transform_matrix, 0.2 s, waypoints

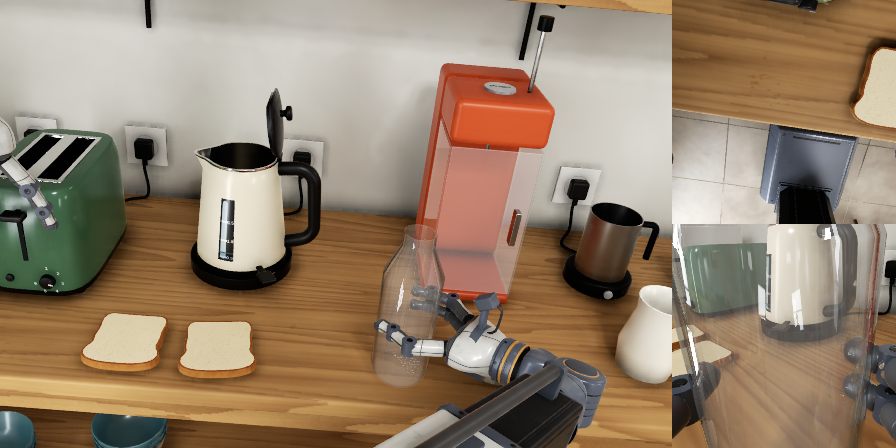R 613 -329 101, 61 79 -5, 80 -61 0, 71, tips 0 -46 145, 12 42 147, -12 42 147. L 603 231 208, 0 0 -100, 11 -99 0, 126, tips 0 75 145, 12 -74 147, -12 -74 147. Camera -125 -208 651, 87 -2 -49, 3 -100 8
right matrix: 0.030 0.795 0.605 0.613 0.034 -0.606 0.795 -0.329 0.999 -0.004 -0.045 0.101; gripper: 0.071; thumb: 0.000 -0.046 0.145; index: 0.012 0.042 0.147; middle: -0.012 0.042 0.147
left matrix: 0.994 0.109 -0.004 0.603 0.109 -0.994 0.001 0.231 -0.003 -0.001 -1.000 0.208; gripper: 0.126; thumb: 0.000 0.075 0.145; index: 0.012 -0.074 0.147; middle: -0.012 -0.074 0.147

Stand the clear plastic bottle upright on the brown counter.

right matrix: 0.031 0.795 0.605 0.613 0.033 -0.606 0.795 -0.329 0.999 -0.004 -0.045 0.101; gripper: 0.056; thumb: 0.000 -0.028 0.143; index: 0.012 0.026 0.145; middle: -0.012 0.026 0.145
left matrix: 0.994 0.109 -0.004 0.603 0.109 -0.994 0.001 0.231 -0.004 -0.001 -1.000 0.208
